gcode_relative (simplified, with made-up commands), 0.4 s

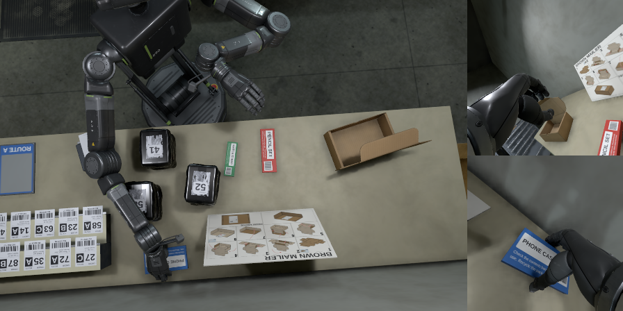R 629 -571 15, 0 0 -100, 78 -63 0, 96, tips 15 -12 123, 21 104 125, 4 106 125, -12 107 122, -27 101 104. L 495 27 284, 76 10 -64, -65 12 -75, 30, tips 15 -25 124, 21 -69 125, 4 -70 125, -13 -70 122, -27 -71 109. Base. Camera 677 -243 1339, -11 11 -99, 72 70 0

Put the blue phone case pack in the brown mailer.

T1 G91 G1 X0.0 Y0.0 Z0.0 A0.0 B0.0 C0.0 S89.0
T1 M100 (thumb) -0.1 9.7 2.4
T1 M100 (index) -0.1 -6.4 1.9
T1 M100 (middle) 0.0 -5.1 0.0
T1 M100 (ring) 0.0 -5.0 0.0
T1 M100 (little) 0.8 -8.1 5.2
T2 G91 G1 X0.0 Y0.0 Z0.0 A0.0 B0.0 C0.0 S30.0
